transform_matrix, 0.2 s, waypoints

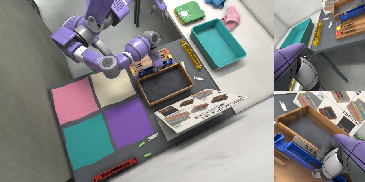R 562 84 60, -2 4 -100, 90 -43 -4, 19, tips 15 27 125, 21 61 125, 5 60 125, -12 60 122. L 345 404 107, 0 0 -100, -100 0 0, 96, tips 15 12 123, 21 -106 124, 4 -106 125, -13 -107 122. Base. Camera 717 -390 933, -16 27 -95, 79 61 4
right matrix: 0.434 0.901 -0.023 0.562 0.901 -0.433 0.035 0.084 0.022 -0.036 -0.999 0.060; gripper: 0.019; thumb: 0.015 0.027 0.125; index: 0.021 0.061 0.125; middle: 0.005 0.060 0.125; ring: -0.012 0.060 0.122
left matrix: 0.000 -1.000 0.001 0.345 -1.000 0.000 0.000 0.404 0.000 -0.001 -1.000 0.107; gripper: 0.096; thumb: 0.015 0.012 0.123; index: 0.021 -0.106 0.124; middle: 0.004 -0.106 0.125; ring: -0.013 -0.107 0.122
base: 0.000 0.000 0.000

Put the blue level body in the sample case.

right matrix: 0.434 0.901 -0.004 0.562 0.901 -0.434 0.015 0.084 0.012 -0.011 -1.000 0.059; gripper: 0.004; thumb: 0.017 0.050 0.117; index: 0.021 0.050 0.121; middle: 0.005 0.056 0.123; ring: -0.013 0.057 0.121
left matrix: 0.000 -1.000 0.000 0.347 -1.000 0.000 0.000 0.404 0.000 0.000 -1.000 0.107
